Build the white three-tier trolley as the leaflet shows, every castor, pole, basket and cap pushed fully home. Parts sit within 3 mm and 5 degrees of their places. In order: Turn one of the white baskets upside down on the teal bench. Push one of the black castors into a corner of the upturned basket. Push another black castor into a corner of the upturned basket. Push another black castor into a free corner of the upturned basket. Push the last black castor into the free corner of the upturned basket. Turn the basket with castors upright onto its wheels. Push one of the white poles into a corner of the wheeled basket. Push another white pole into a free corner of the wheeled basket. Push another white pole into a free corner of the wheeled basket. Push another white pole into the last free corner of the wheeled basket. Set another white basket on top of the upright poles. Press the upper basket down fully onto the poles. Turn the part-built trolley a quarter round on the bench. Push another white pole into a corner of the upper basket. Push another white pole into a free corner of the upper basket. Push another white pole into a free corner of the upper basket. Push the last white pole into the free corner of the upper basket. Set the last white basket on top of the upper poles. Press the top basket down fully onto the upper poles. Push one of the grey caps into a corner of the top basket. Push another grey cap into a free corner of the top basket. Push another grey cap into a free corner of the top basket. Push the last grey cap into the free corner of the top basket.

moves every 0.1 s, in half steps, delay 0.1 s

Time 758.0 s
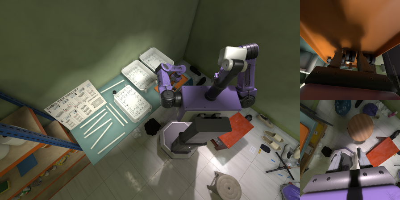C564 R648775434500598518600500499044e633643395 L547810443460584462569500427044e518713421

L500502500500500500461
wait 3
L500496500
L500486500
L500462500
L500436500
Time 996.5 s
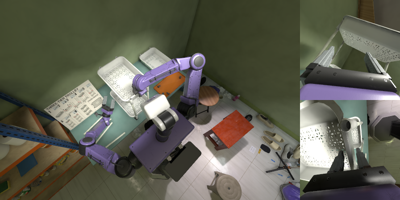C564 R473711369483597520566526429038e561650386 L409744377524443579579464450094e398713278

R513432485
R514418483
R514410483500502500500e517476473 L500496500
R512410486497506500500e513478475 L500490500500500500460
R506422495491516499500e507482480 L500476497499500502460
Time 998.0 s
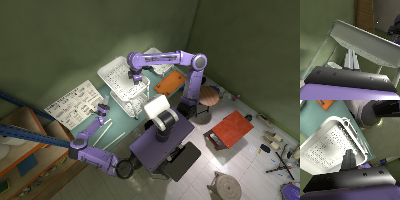C564 R472685372489599499531503405000e560644381 L410729374533451580578467447000e393694271

R478494531470544494500 L513448485495518514500
R478496531470546494500 L514448483495520514500
R475494532470546494500 L514448483495520514500
R475496532471544492500 L515450482496520512500
R475496532471544492500 L517450483496520512500
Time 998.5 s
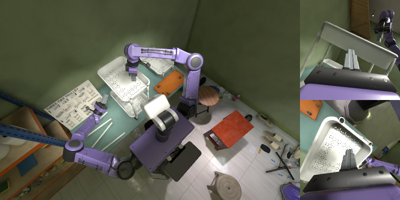C564 R468684378491598483502483401000e555644381 L413719371547457577574471439000e394684268

R475498532471544492500 L519450484496520512500
R475496529470544494500 L519450484495520514500
R474498530470544494500 L522450483495520514500
R474496530470544494500 L522452483495518514500e514452490
R474498530470544494500 L523452485497518515500
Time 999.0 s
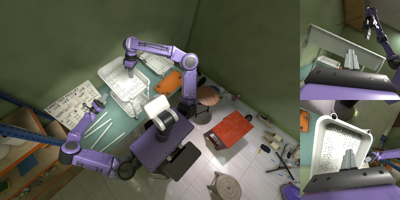C564 R463683384488593466471464412000e549645382 L416709368561464571567476430000e395675265

R472498529470544494500 L523454485497518515500
R471498531470544494500 L526452487497520515500
R471498531470544494500 L528454485495520514500
R470498532470544494500e481522516 L529454486495520514500
R469498530470544494500e485524518 L529456486497518515500
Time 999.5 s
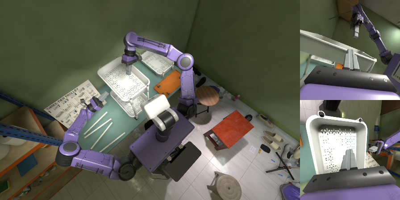C564 R457683390481586453446450432000e545647384 L421700365572472564560480423000e398667263

R468498531469544495500e486524517 L532456486497518515500
R469498530472544495500 L532458489498518513500
R477498523480532498500 L526470491498514510500
hold
R494498505494508501500 L505492496
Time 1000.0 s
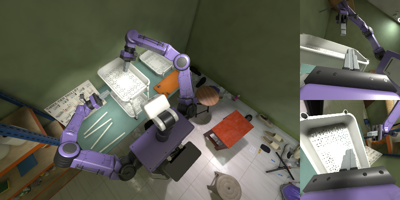C564 R452682396469577444429443460000e542651387 L427692363581480555553483417000e401661262

hold
R500500500
hold
R499500502498502499500 L503498500
R491500509492514497500 L511488498499506504500
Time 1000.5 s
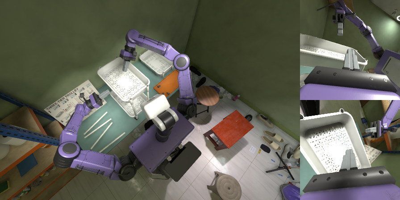C564 R451682396467576444427441464000e542652387 L427691362582482554551483416000e401660262

R482498519483526496500 L522476496499510509500
R473500525476536495500 L532468493498514513500
R468500531473542496500 L537464492497516515500
R467500533472546498500 L542464493497518515500
R466500535472546498500 L543464494497518515500e527466510
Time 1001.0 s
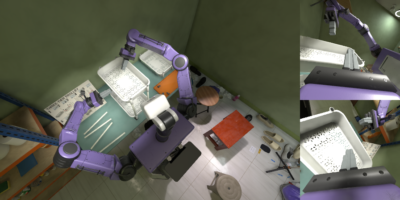C564 R447682400459570442421441484000e541653388 L432687362587487548547485413000e403657262

R464498533472546498500 L545466495496518517500
R464500533471546496500 L545468495497518518500
R465500536473546496500 L547470496497518518500
R465502536473548496500 L548472497498518516500
R463502535473548496500 L550476499497518518500
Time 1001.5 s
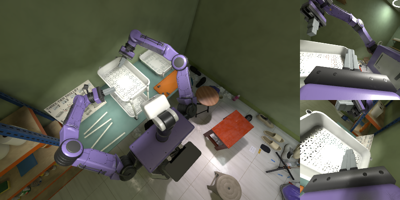C564 R440682406443561444420443519000e540655389 L440681361592498538538488408000e408651264

R463502535472548498500 L552478500497516518500
R463502535472548498500 L553480501499516519500
R465502536473548496500 L554482504499516519500
R463502535475548497500 L554486504499516519500
R463504535475546497500 L554488506499516519500
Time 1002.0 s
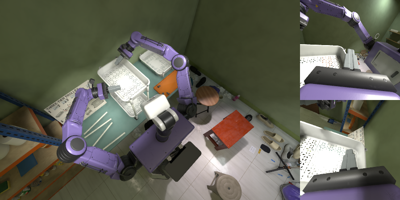C564 R433683413429553454430451552000e541655389 L450677361596509528529491405000e413647267

R461506534475546497500 L554494506499516519500
R462506537473546496500 L556496508500516517500
R462506537473548496500 L556502508502518518500
R460506536472548498500 L555506509501518520500
R461508534472548498500 L555512509501518520500e539486535
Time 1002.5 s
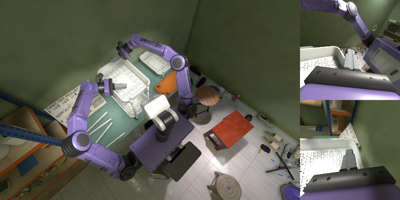C564 R426684420419549468448464578000e539654388 L460676362596521517519494402000e419644272

R461508534472546498500 L554516511501516520500
R463510532472546498500 L554522511502516521500
R463512532474546499500 L550530513503516520500
R461514531472546498500 L544536511503516520500
R460516528471546499500 L539544510503516520500
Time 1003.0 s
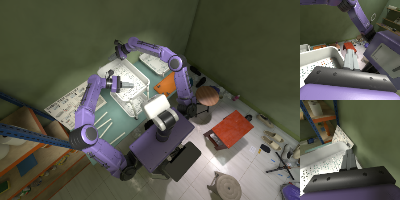C564 R419686426412546485474481595000e536652386 L470679364594534507509496400000e426642278

R462520527473544500500 L531550507503516520500
R467524523476542500500 L525554506505516518500
R477524515480532501500 L518548503505514513500
R486518510486522500500 L512538501503512510500
L506524499
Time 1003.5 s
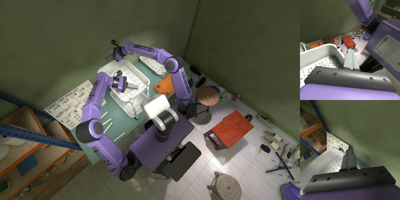C564 R413690431411545501499497600000e530651383 L475688366590544499499499400000e431643285

R496506502 L503514500
R499502502
R500500500500502500500
hold
hold
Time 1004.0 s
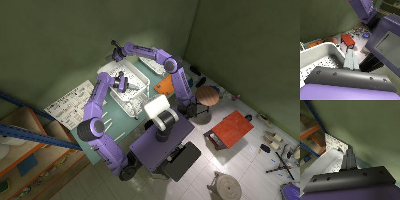C564 R412691431411545503503500600000e529651383 L476691366589545496496500400000e431644287

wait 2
R500504500 L500504500
R500510500 L502510501
R503520500 L503518500
R504526501 L504526501
R504532501 L503530500
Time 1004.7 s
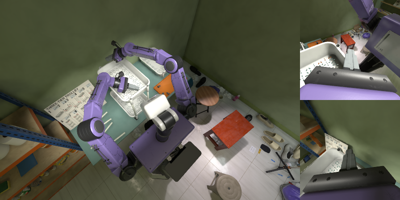C564 R412692431411545503504500600000e530651383 L476692366589545497496500400000e431644287

R504534501 L503532500502500501500e507502507
R503534500 L502534501
R503534500 L500534500
R501532498 L500534500
R500532500 L500536500
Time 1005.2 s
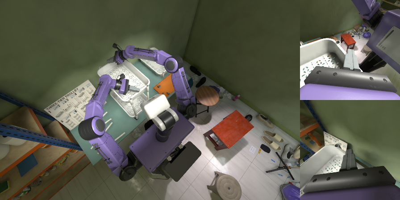C564 R413698431411545503504500600000e531653385 L476698366589545497496500400000e432645289

R500528500 L500538500
L499546502
R497526505 L497546505
L495554504
L495550507
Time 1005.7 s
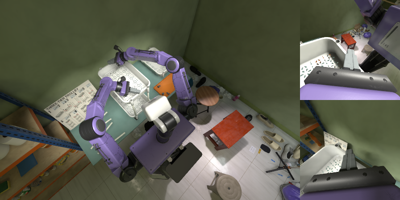C564 R414699430410544504504499600000e531655387 L477701365589545498497502400000e431646290

R495520507 L497544505
R497522505
R495524507
R495528507 L497520505
R495538507 L498516503
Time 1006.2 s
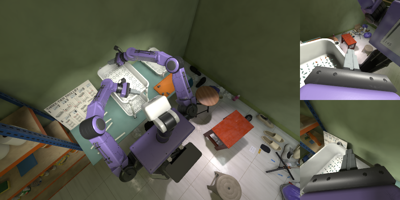C564 R413701430410544504504499600000e531655387 L477706366590544498497502400000e430648291

R495548507 L498510503
R495558507 L497506505
R494562508 L497504505
R494562508 L495502507
hold
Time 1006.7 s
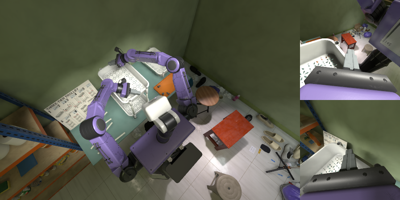C564 R414703430410543504504498600000e532657389 L477706365589545498497502400000e431648291

hold
L499502502
R498530503
hold
hold
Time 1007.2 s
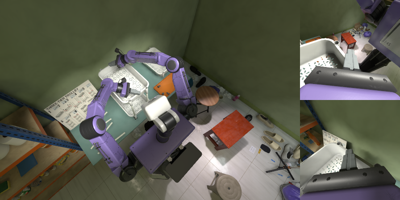C564 R413706431410543504504499600000e532658389 L477706365589546497497501400000e431647291

hold
hold
hold
L495504507
L493506510
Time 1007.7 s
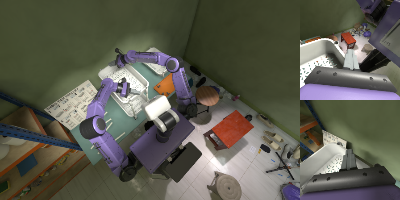C564 R413706431410543504504499600000e532658389 L477706365589546497496501400000e431647291

hold
hold
L493506510
hold
hold
R498520503 L494496508
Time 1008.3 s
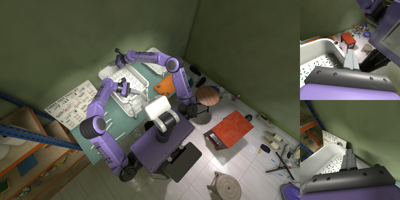C564 R413706431410543504504498600000e532659389 L477706365589545497496501400000e431648291

R499508502 L494486508
R499490502 L494466508e510486490
R499468502 L497450505
R498446499 L499442502
R501432498 L502444497
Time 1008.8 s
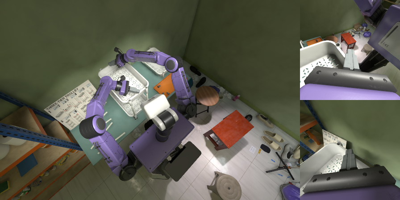C564 R413704431411545503504500600000e531657388 L476701367589546497496500400000e431646290

R501438496 L503456495
R501452498
R499470502 L500488500
hold
R499496502
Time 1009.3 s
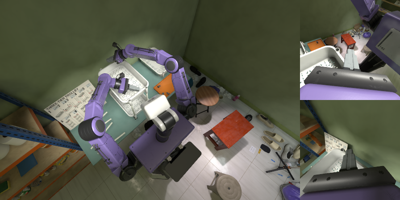C564 R413694431411545503504500600000e531652384 L476694366589546497496500400000e432644288

hold
hold
hold
hold
hold
L502500497
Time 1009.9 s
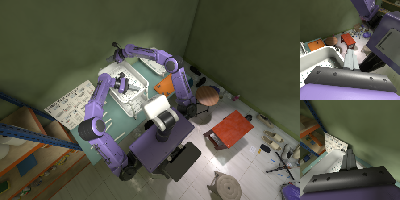C564 R413694431411545503504500600000e530652384 L476694366589546497496500400000e432644288

L503500495
hold
hold
L501500498
hold
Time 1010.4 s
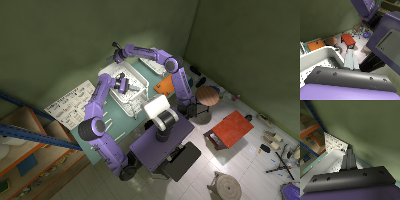C564 R413694431411545503504500600000e530652384 L477694366589546497496500400000e432644287

hold
L501500498502504501538
L500500497505510503500
L501502496511520508500
L502504494516530512500
L502506494520538514500
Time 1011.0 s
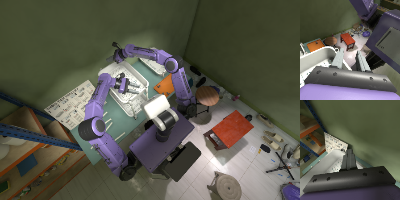C564 R413694431411545503504500600000e530652384 L476694365588547494493502400038e432644288

L502506494522544513500
L500508493524546515500
L500508493526546516500
L499508492525546517500
L500508493525546517500
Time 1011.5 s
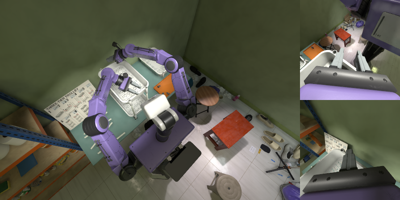C564 R413694431411545503504500600000e530652384 L477696364580556479466514407038e434647293

L499508494525546517500
L499508494525546517500
L498508496526546516500
L496508495526546516500e534500514
L496508495526546516500e534496511
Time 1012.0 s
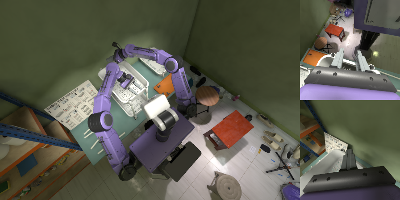C564 R413694431411545503504500600000e530652384 L476697363565569468438523425038e439649297

L498508496525544517500e536494508
L497508498525544517500e533492506
L497508498525544517500
L494508498525546517500
L495508497523546516500e520490497
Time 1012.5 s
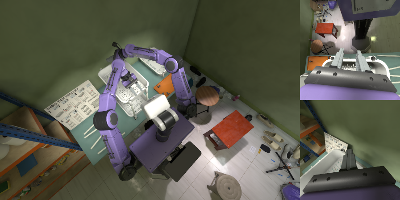C564 R413694431411545503504500600000e530652384 L476699363547581464417526450038e445648299

L496508499523546516500e511492495
L496506499526546516500e507490493
L496506502526546516500
L496506502526546516500
L497506500526546516500
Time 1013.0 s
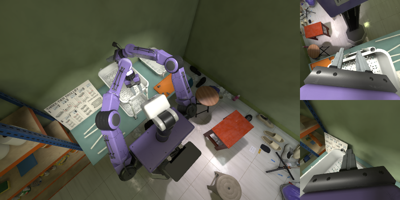C564 R413694431411545503504500600000e530652384 L475700362529589465405522478038e448646298

L497506500526546516500
L496506502526544516500
L496504502525544517500
L496504502525544517500
L498504503525546517500
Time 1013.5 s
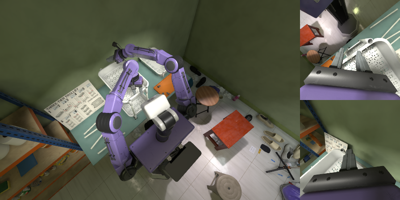C564 R413694431411545503504500600000e530652384 L474701363509597476402513513038e451642294

L498504503526546516500
L499504504526546516500
L497504505526546516500
L498504506526546516500
L498504506526546516500e486482468
